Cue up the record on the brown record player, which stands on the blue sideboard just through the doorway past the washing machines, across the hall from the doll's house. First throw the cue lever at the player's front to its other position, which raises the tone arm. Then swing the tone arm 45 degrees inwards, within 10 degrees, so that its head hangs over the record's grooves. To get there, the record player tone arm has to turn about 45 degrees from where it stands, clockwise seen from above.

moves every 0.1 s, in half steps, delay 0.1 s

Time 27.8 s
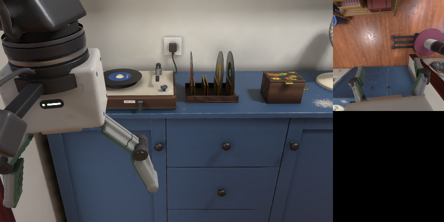C529 R476560310503600504401504489126e364444337

hold
B501500503
B504500511
B509500521
B514500532
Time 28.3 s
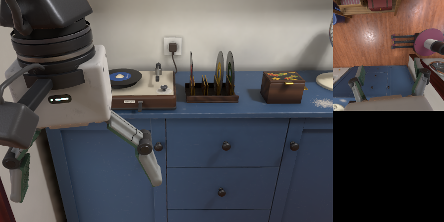C529 R478559315503600504401504486126e366444339

B518499542
B521499551
B525498559
B528496566
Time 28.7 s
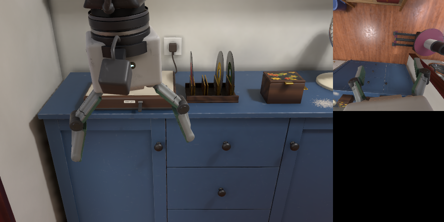C529 R491560339502600505404504472126e376444346

B531494572
B533492576
B534491579
B533489580
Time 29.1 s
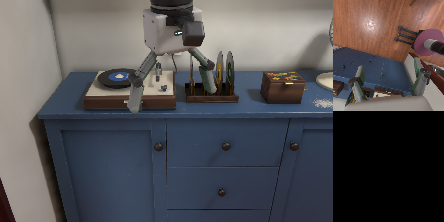C529 R503560377501600505413504451126e390444359

B488504472
B471514427
B469516422
hold
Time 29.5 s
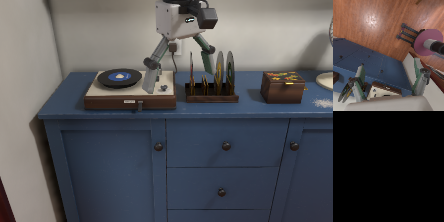C529 R504559386501600505416504447126e392444361

B473513430
hold
B474512432
hold
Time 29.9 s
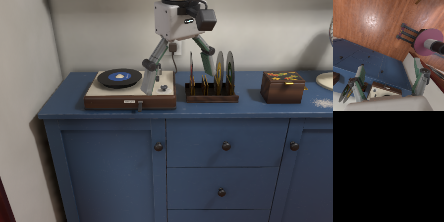C529 R504560384501600506415504447126e392444361

B475512434
hold
B475512435
hold
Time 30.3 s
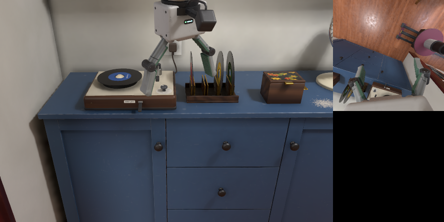C529 R504559383501600506415504448126e392444361

hold
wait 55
R492510526503484494460
R485522550507464490460
R473540582513438481460
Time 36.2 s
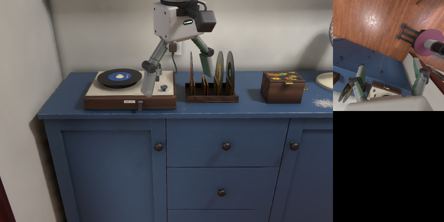C529 R503561386503600507419506442113e391444361

R463554609515416476460
R458564626518402470460
R453568633519396466460
R453568636519394463469
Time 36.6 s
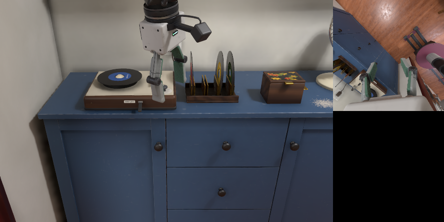C529 R497570403510598520457522412056e390444364

R452568638519394460500
R452570638521396459500
R451570636519396457500
R452570635517398457500
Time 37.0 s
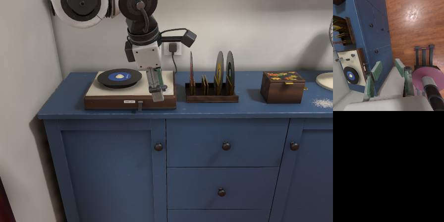C529 R490581423515591537517535408040e394446369

R452572635511396457500
R452574632504396459500
R452576632498396459500
R453578631495398459500
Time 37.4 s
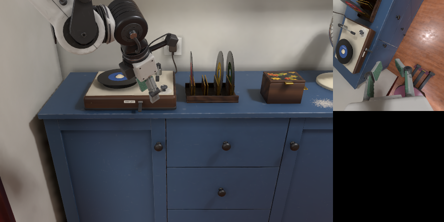C529 R483592443511587549570528434040e402452379

R453582631494398460500
R455584629494408463500
R456586625495418468500
R463582612498436473500
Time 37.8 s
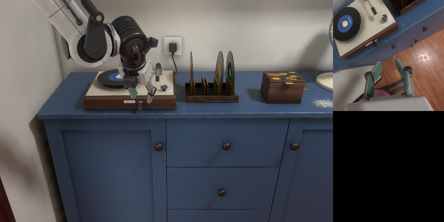C529 R476605463503587550597509478040e409462392

R471576595500452480500
R481564574500470489500
R488552555
R493536535
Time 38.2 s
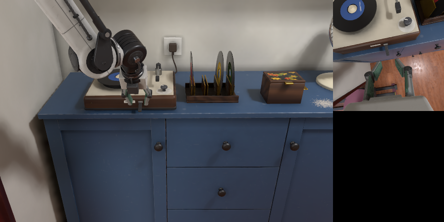C529 R472615475500586550600500499040e413470401

hold
R497510511
hold
hold
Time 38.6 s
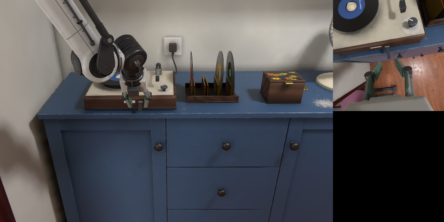C529 R472617477500586550600500500040e414472403

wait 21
R501502504
R501500501
R500496500
R500494497
R503490494500502500500
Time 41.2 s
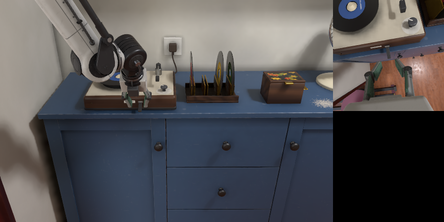C529 R472616477500586550600500500040e413472402

R506486489500504500500
R506482486499506501500
R505478480499508501500
R507474476499512504500
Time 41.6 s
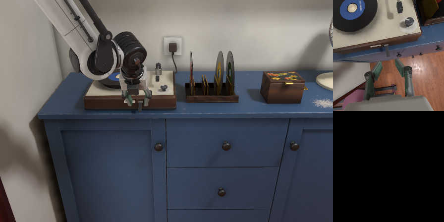C529 R473613474501586550600501497040e412469400

R507472470500514506500
R511470466499518507500
R514466460499524510500
R515464456499528513500
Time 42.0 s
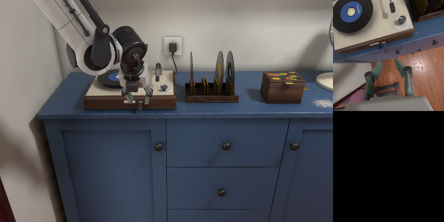C529 R474608468502587550599505488040e410465395

R516462452500532514500
R518464450500534514500
hold
R506490486
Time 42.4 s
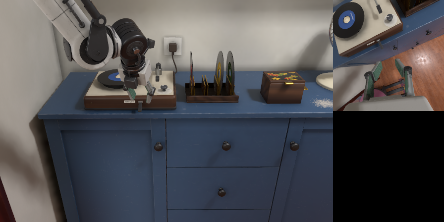C529 R477602460504587550595512472040e408460389

R501502504500504500500
R495512520500494497500
R489524537500486494500
R484542557498478490500
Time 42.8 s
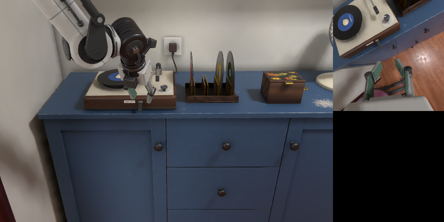C529 R477603461504586550596511473040e408461390

R481554571498472487500
R481562577498470487500
R485562569498470487500
R488556555498476490500
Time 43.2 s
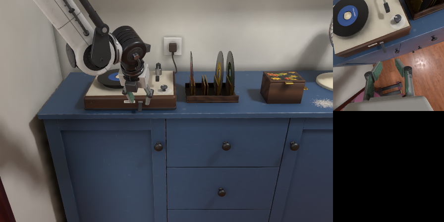C529 R474612471502586550599505488040e412468398

R492544540499482493500
R496528527499488496500
R497516517
hold
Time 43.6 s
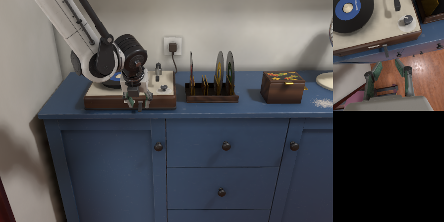C529 R473617476501587550600502496040e414472402

hold
hold
R497526520499496499500
R498548534499492496486
R498564542
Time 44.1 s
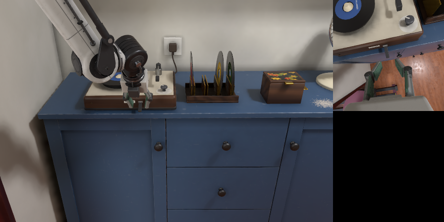C529 R473619477500587550600501497040e415474404

R499564544
R499552535
R499536527
R500522517
